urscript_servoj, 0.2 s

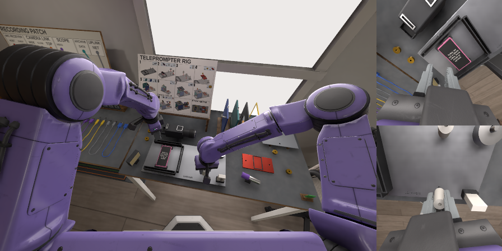R joints 110 19 44 118 -74 -55 100, 369 -77 876, 0 0 -100, 8 -100 0, 22. L joints 134 -12 5 96 19 -45 -47, 520 158 957, -1 1 -100, -91 -43 0, 29. Torso joints 819. Base. Head 0 52. Camera 126 0 1529, 62 0 -78, 0 -100 0
servoj([1.9282, 0.3325, 0.7632, 2.0564, -1.2968, -0.9576, 1.7454]) # right
rq_move(195) # right
servoj([2.3458, -0.2117, 0.0816, 1.6691, 0.3358, -0.7787, -0.8257]) # left
rq_move(177) # left
set_torso([0.819])
set_base([0.000, 0.000, 0.0000])
set_head([-0.0002, 0.8992])

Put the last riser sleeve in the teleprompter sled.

servoj([1.8701, 0.3000, 0.7336, 2.0131, -1.3664, -0.9127, 1.7620]) # right
rq_move(254) # right
set_base([0.000, 0.000, -0.0003])
